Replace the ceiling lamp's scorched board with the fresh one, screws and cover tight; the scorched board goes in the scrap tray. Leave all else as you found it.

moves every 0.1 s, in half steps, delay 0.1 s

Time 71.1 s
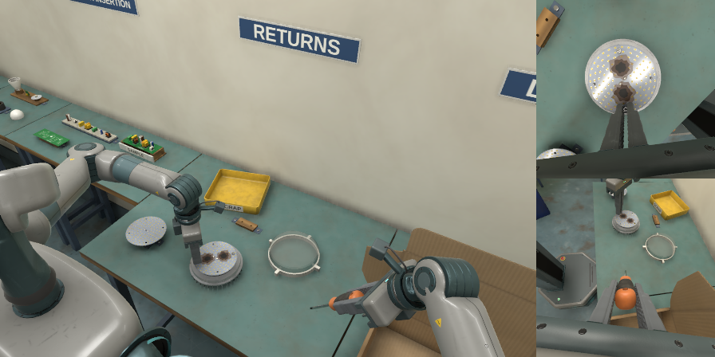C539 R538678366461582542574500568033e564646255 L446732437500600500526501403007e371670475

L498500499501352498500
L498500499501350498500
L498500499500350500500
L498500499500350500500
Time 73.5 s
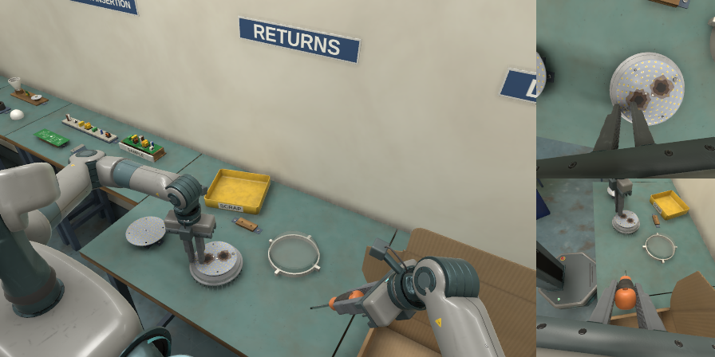C539 R538678366461582542574500568033e564646255 L446732437499600500596501471019e371675474

L498498499500650500500
L498498499500650500500e499476506
L498498499498650499500
L498498499498650499500
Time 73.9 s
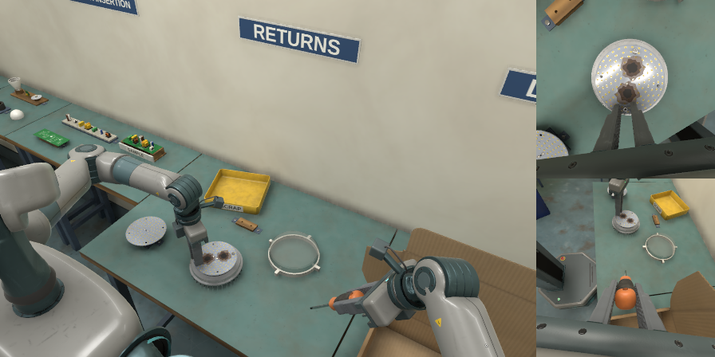C539 R538678366461582542574500568033e564646255 L446732437499600500541501409019e371671475

L496498500498650499500
L497498501500650500500
L497498501500650500500e502478504
L498500499500650500500
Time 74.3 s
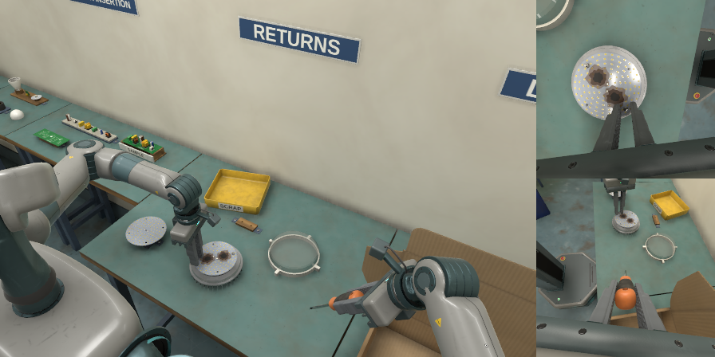C539 R538678366461582542574500568033e564646255 L446732437500600500457500410019e371667475

L498500499500650500500
L498498499500650500500
L496498500500650500500e501480503
L498498499500650500500
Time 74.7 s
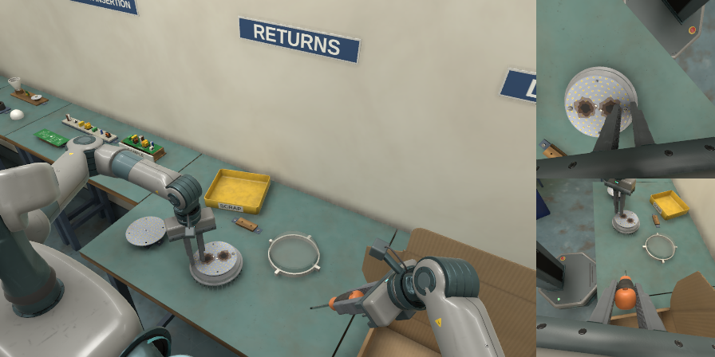C539 R538678366461582542574500568033e564646255 L446732437500600500404500474019e371664476

L498498499500650500500
L497498498500650500500
L498498499500650500500e501482503
L497498501500650500500
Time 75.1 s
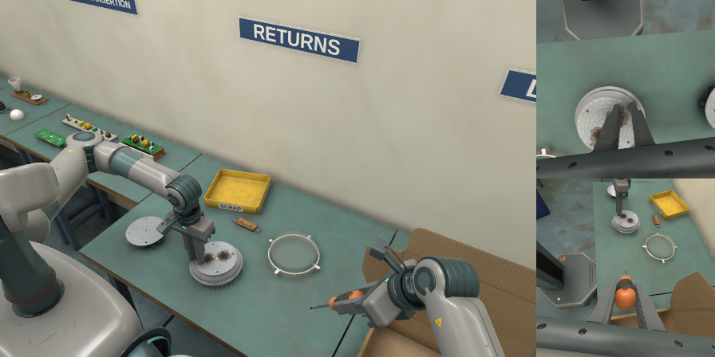C539 R538678366461582542574500568033e564646255 L446732437500600500417500556019e371661476

L497498501500650500500
L498498499500650500500
L498498499500642500500e503480502
L498500499500602500500
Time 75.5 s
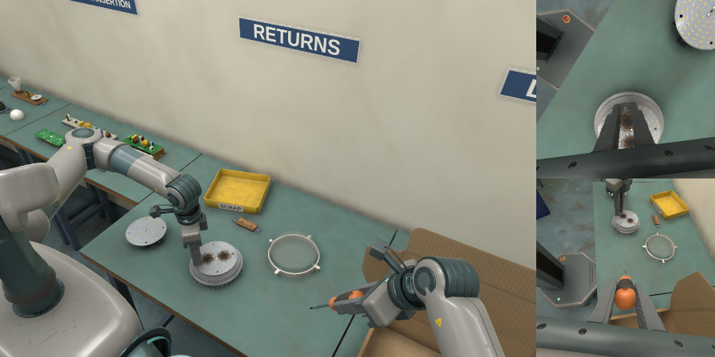C539 R538678366461582542574500568033e564646255 L446732437500600500488500599019e371658477

L497498501500556500481
L496498500500522500500
L496498500
hold
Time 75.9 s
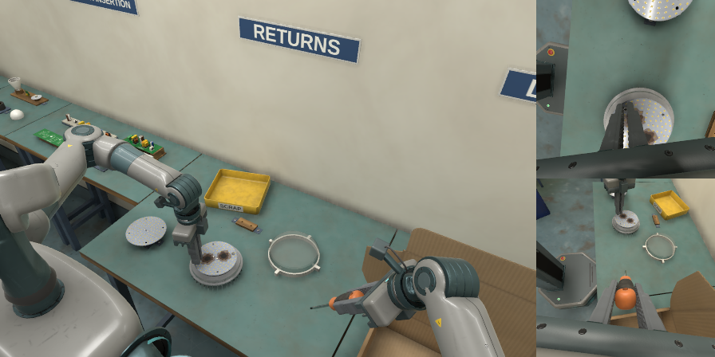C539 R538678366461582542574500568033e564646255 L446732437500600500523500597008e372656477

L496498500500496500500
L497498498500474500500
L497498498500444500500
L497498498500408500500
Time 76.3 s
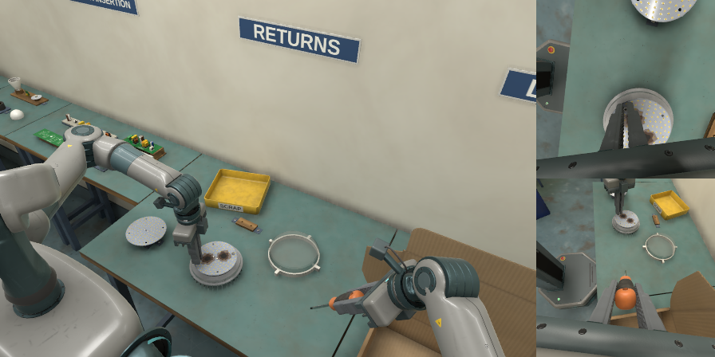C539 R538678366461582542574500568033e564646255 L446732437500600500516500599007e371656477

L497498498500380500500
L497498498500362500500
L497498498500354500500e501516498
L497498498500352500500
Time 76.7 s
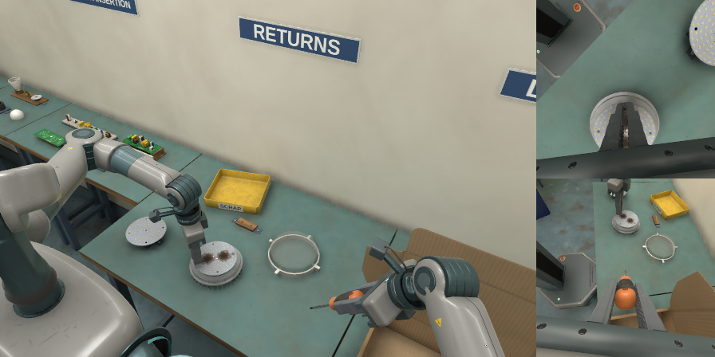C539 R538678366461582542574500568033e564646255 L446732437500600501451500587007e371659477

L497498498498352499500
L497498498498350499500e499518497
L497498498498350499500
L497498498498350499500
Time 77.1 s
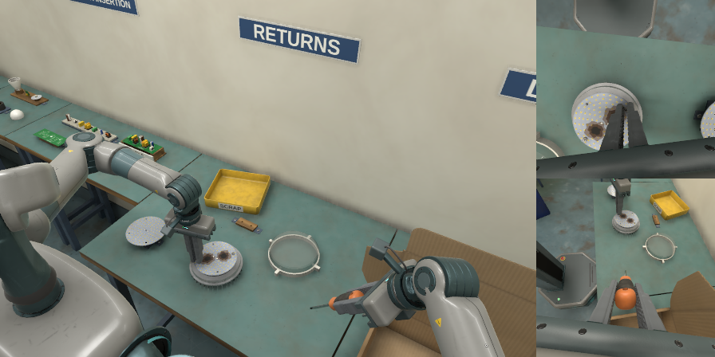C539 R538678366461582542574500568033e564646255 L446732437500600501402500520007e371662476

L497498498498352499500
L498498499500352500500e498516499
L498498499500352500500
L498498499500350500500
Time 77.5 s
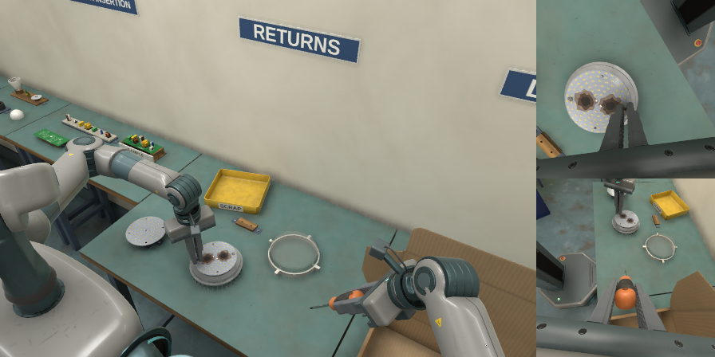C539 R538678366461582542574500568033e564646255 L446732437500600500420500440007e371665476

L498498499500350500500
L498498499501350498500e499518497
L498498499501352498500
L498498499501352498500
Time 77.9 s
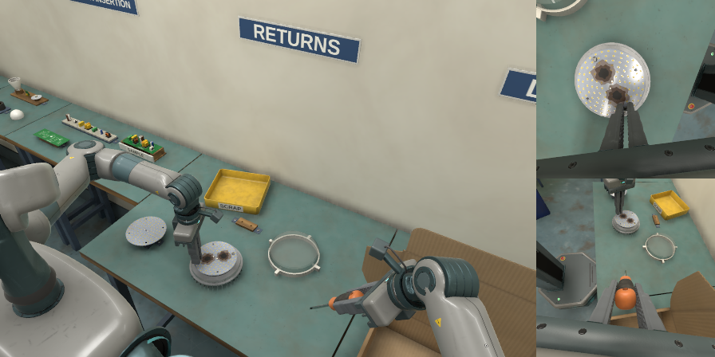C539 R538678366461582542574500568033e564646255 L446732437500600500494500400007e371668475

L498498499500352500500
L498498499500350500500
L498498499500350500500e500520496
L498498499501350498500
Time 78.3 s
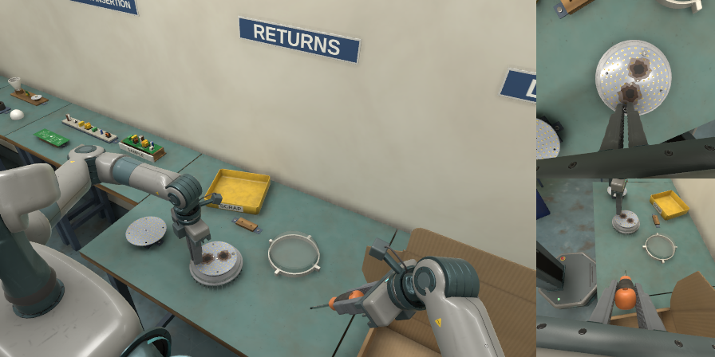C539 R538678366461582542574500568033e564646255 L446732437500600500571500430007e371672475

L498498499501352498500
L498498499500352500500
L497498501500354500500e503520495
L497498501500372500500
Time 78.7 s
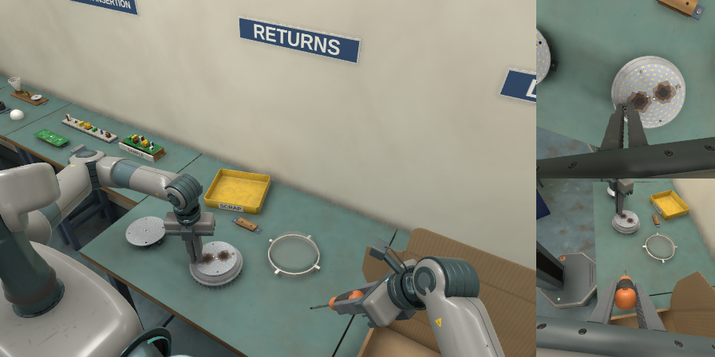C539 R538678366461582542574500568033e564646255 L446732437500600500600500507007e370675474

L497498501500396500500
L497498501500434500500
hold
hold
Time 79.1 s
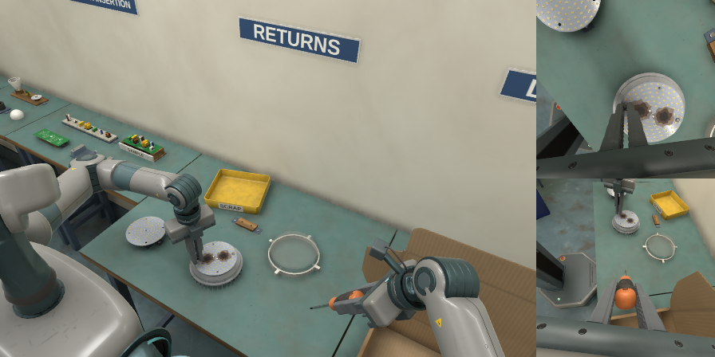C539 R538678366461582542574500568033e564646255 L446732437500600500581500559007e370678473

hold
hold
hold
L497498501500500500511
hold
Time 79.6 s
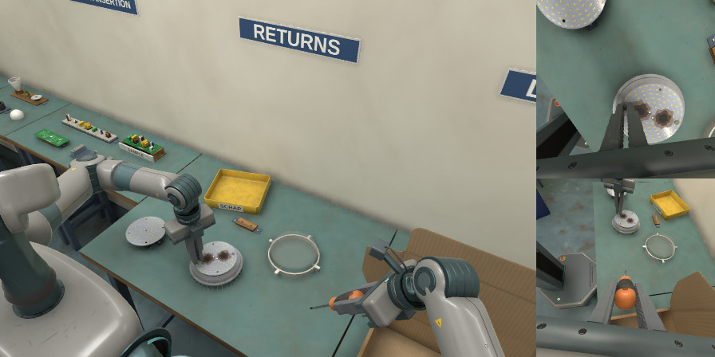C539 R538678366461582542574500568033e564646255 L446732437500600500579500561007e370678473

hold
hold
L497500498500526500500
L497498498500572500500
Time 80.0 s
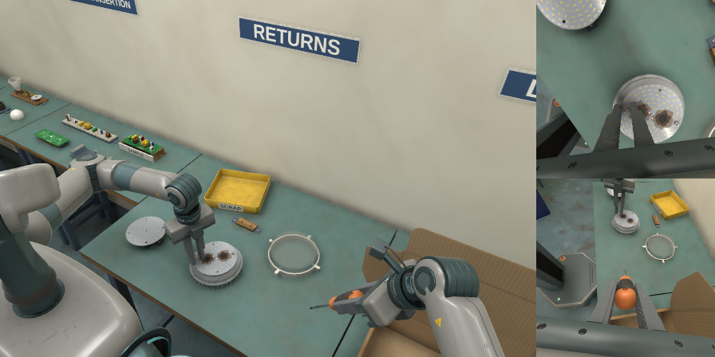C539 R538678366461582542574500568033e564646255 L446732438500600500580500561018e370678473

L497498498500614500500
L498498499500638500500e501474507
L498498499501646498500
L498498499501650498500
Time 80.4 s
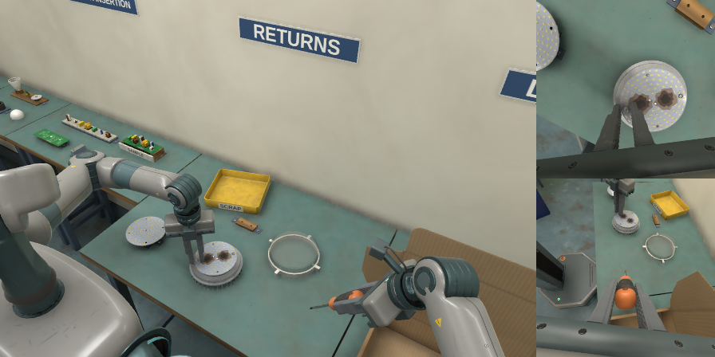C539 R538678366461582542574500568033e564646255 L446732437500600500600500503018e371676474

L498500499500650500500
L498498499500650500500
L498498499500650500500e501474505
L498498499500650500500
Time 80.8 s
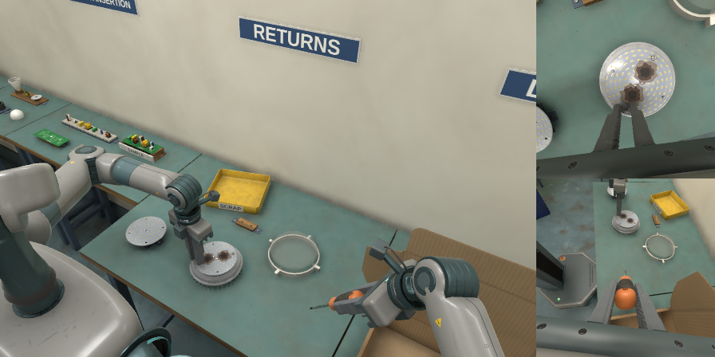C539 R538678366461582542574500568033e564646255 L446732437500600500567500426018e371672475

L497498501500650500500
L496500500500650500500
L497498501498650499500
L498498499498650499500e501480503
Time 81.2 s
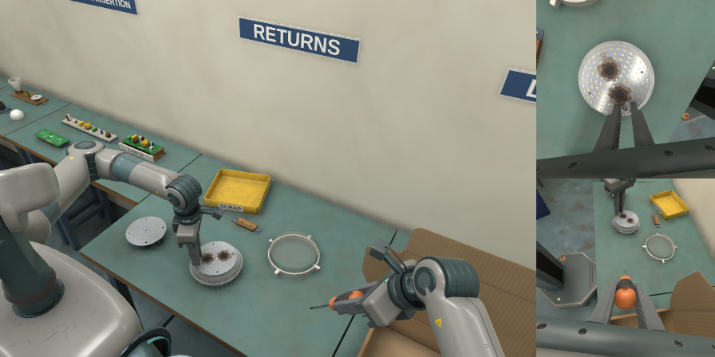C539 R538678366461582542574500568033e564646255 L446732437500600500488500401018e371668475

L498498499500650500500
L498498499500650500500
L498498499500650500500
L496498500500650500500e501480503
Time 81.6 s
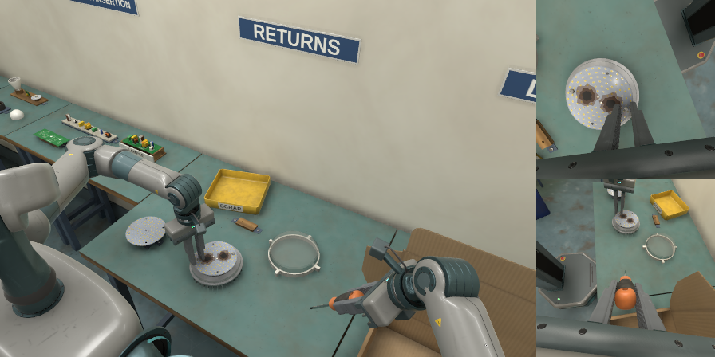C539 R538678366461582542574500568033e564646255 L446732437500600500417500445018e371665476

L496500500500650500500
L498498499500650500500
L498498499500650500500
L498498499500650500500e503482502
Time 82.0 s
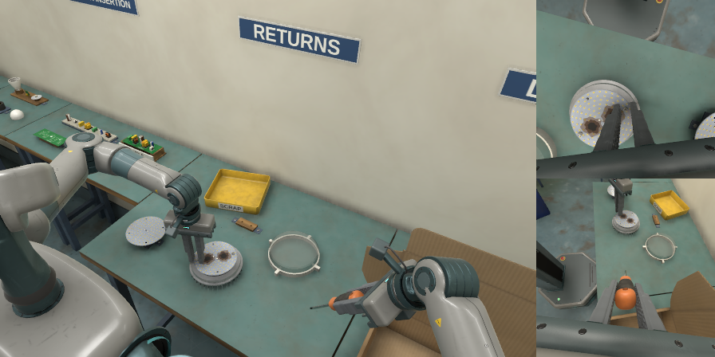C539 R538678366461582542574500568033e564646255 L446732437500600500404500527018e371662476

L498498499500650500500
L496498500500650500500
L497498498500650500500
L497498501500650500500e503478502
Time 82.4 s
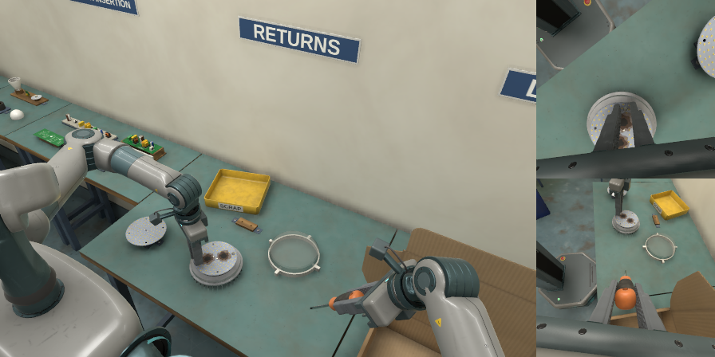C539 R538678366461582542574500568033e564646255 L446732437500600500458500591018e371659477

L498498499500624500500
L497498501500580500500
L498500499500536500481
hold
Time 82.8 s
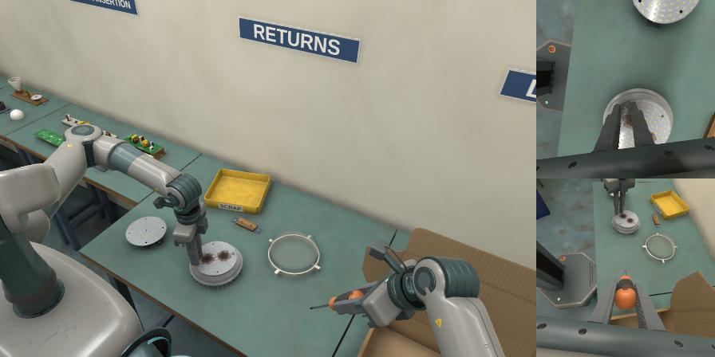C539 R538678366461582542574500568033e564646255 L446732437500600500521500598018e372656477

hold
hold
L498498499500486500500
L498498499500462500500
L498498499500426500500
